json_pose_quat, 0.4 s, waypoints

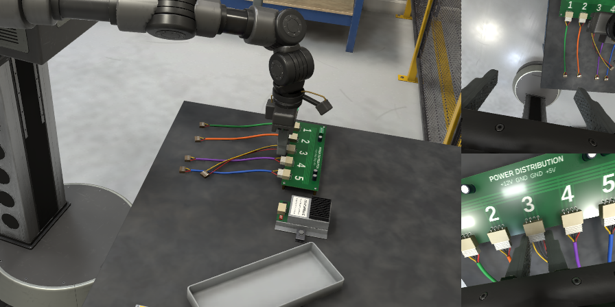R 668 -54 845, 3 0 -100, 13 -99 1, 20. L 546 115 1128, 0 0 -100, 0 -100 0, 110. Camera 881 -1167 1676, -23 76 -61, 94 34 7
{"right": {"position": [0.668, -0.054, 0.845], "rotation": [0.003, 0.998, 0.064, 0.016], "gripper": 0.020}, "left": {"position": [0.546, 0.115, 1.128], "rotation": [0.000, -1.000, 0.000, -0.001], "gripper": 0.110}}

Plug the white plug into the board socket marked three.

{"right": {"position": [0.676, -0.051, 0.845], "rotation": [0.000, 0.998, 0.053, 0.026], "gripper": 0.000}, "left": {"position": [0.548, 0.115, 1.127], "rotation": [0.000, -1.000, 0.000, 0.000]}}
